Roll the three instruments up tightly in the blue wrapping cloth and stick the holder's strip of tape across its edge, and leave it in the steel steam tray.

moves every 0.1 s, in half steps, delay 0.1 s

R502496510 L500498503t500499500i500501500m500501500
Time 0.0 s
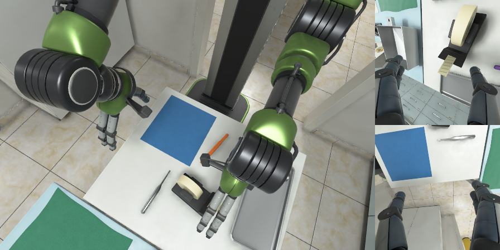C563 R466612310500600500449500414126t500425646i512574647m488574647e482523372 L521631263475588459545548575126t500575645i512426647m488426647e572570347

L502488504499500502500t500491500i500509500m500509500
L502472504496500502500t500488500i500512500m500512500
L502442504491500505500t500489500i500511500m500511500
L502412504485500509500t500489500i500511500m500511500
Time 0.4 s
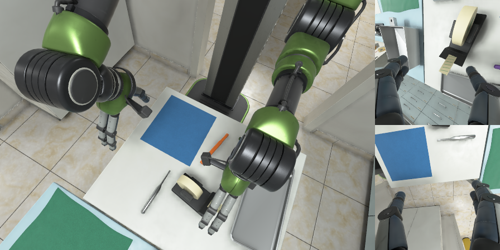C563 R466612310500600500449500414126t500425646i512574647m488574647e482523372 L522627263474587457545550574109t500564646i512438647m488438647e573571349

L500386503481500511500t500489500i500511500m500511500
L500376503480500512500t500489500i500511500m500511500
L500390503481500511500t500489500i500511500m500511500
L501416506485500509500t500489500i500511500m500511500
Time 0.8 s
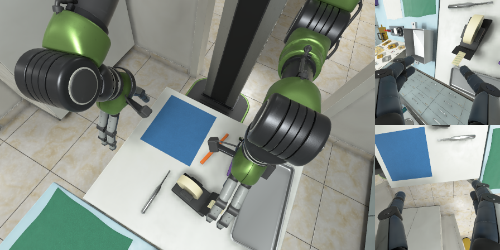C563 R466612310500600500449500414126t500425646i512574647m488574647e482523372 L522608263469579448541561568083t500551646i512450647m488450647e575574352

L502448504t500489500i500511500m500511500
L500472503t500489500i500511500m500511500
Lt500489500i500512500m500512500
Lt500488500i500512500m500512500
